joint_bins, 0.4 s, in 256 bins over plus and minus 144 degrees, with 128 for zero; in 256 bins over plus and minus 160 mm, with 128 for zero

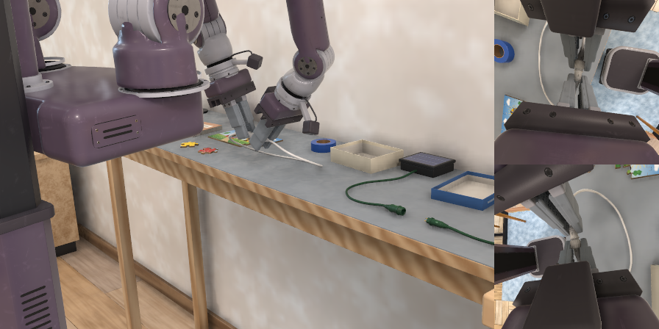R joints -5 52 11 105 -104 -40 25, 428 -20 72, -4 62 -78, 100 -2 -6, 17. L joints -17 43 7 116 90 13 16, 427 22 87, 14 -28 -95, -99 2 -15, 12. Torso joints 736. Base. Camera -501 -924 413, 67 68 -29, 70 -71 -6

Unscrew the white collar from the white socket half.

127 114 152 127 168 124 78 0 130 136 116 127 91 136 166 0 128 128 128 128
